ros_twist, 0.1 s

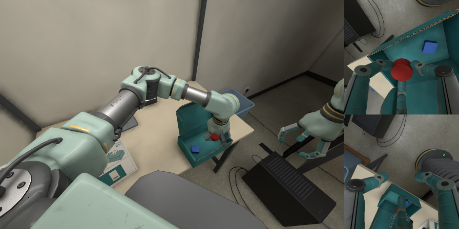R 508 -265 261, 0 0 -100, -86 51 0, 60, tips 0 -38 147, 33 19 147, -33 19 147. L 517 -3 138, 19 -4 -98, -82 55 -18, 39, tips 0 28 145, 24 -13 145, -23 -13 145. Base. Camera 100 32 678, 62 29 -73, 42 -91 0

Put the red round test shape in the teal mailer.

right_twist: {linear: {x: 0.000, y: 0.000, z: 0.000}, angular: {x: 0.00, y: 0.00, z: 0.00}}
right_gripper: {position: 0.060}
right_thumb: {thumb_x: 0.000, thumb_y: 0.000, thumb_z: 0.000}
right_index: {index_x: 0.000, index_y: 0.000, index_z: 0.000}
right_middle: {middle_x: 0.000, middle_y: 0.000, middle_z: 0.000}
left_twist: {linear: {x: 0.040, y: 0.001, z: -0.007}, angular: {x: 0.04, y: 0.02, z: -0.11}}
left_gripper: {position: 0.024}
left_thumb: {thumb_x: 0.000, thumb_y: 0.000, thumb_z: 0.000}
left_index: {index_x: 0.000, index_y: 0.000, index_z: 0.000}
left_middle: {middle_x: 0.000, middle_y: 0.000, middle_z: 0.000}
cmd_vel: {linear: {x: 0.000, y: 0.000}, angular: {z: 0.00}}
